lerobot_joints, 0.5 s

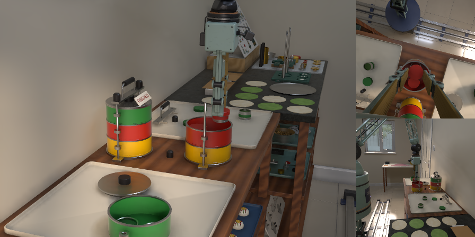R joints -31 40 122 0 18 24, 580 330 168, 0 0 -100, -11 99 0, 52. Torso joints 222. Camera 265 1656 573, 30 -90 -31, -95 -32 2
{"j1.pos": -30.9, "j2.pos": 39.9, "j3.pos": 122.0, "j4.pos": 0.4, "j5.pos": 17.9, "j6.pos": 24.1, "grip.pos": 30, "t1.pos": 222.1}

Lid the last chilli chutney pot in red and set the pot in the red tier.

{"j1.pos": -30.9, "j2.pos": 42.4, "j3.pos": 122.1, "j4.pos": 0.4, "j5.pos": 15.4, "j6.pos": 24.2, "grip.pos": 25, "t1.pos": 222.0}
